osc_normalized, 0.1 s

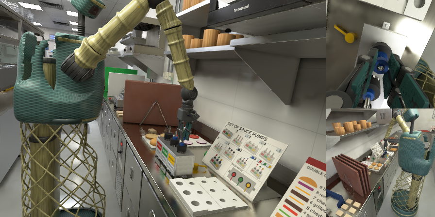R 629 -381 203, 0 1 -100, -99 -13 0, 21. Base. Camera 241 -1396 544, 24 95 -19, 97 -23 11

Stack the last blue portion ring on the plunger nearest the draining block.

[-0.002, 0.000, -0.029, 0.000, 0.000, 0.000, 0.79, 0.000, 0.000, 0.000]
